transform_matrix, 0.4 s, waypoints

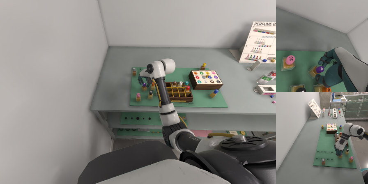R 517 -199 75, 0 0 -100, 82 57 0, 27, tips 15 26 124, 23 68 126, 6 68 125, -10 40 66, -22 39 60. Base. Camera 67 -24 642, 57 -16 -81, -28 -96 0
matrix: -0.572 0.820 0.003 0.517 0.820 0.572 -0.003 -0.199 -0.004 0.001 -1.000 0.075; gripper: 0.027; thumb: 0.015 0.026 0.124; index: 0.023 0.068 0.126; middle: 0.006 0.068 0.125; ring: -0.010 0.040 0.066; little: -0.022 0.039 0.060
base: 0.000 0.000 0.000

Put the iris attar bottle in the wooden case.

matrix: -0.572 0.820 0.003 0.516 0.820 0.572 -0.003 -0.199 -0.004 0.001 -1.000 0.075; gripper: 0.010; thumb: 0.015 0.035 0.124; index: 0.023 0.057 0.125; middle: 0.006 0.059 0.125; little: -0.021 0.039 0.060
base: -0.001 -0.001 0.000
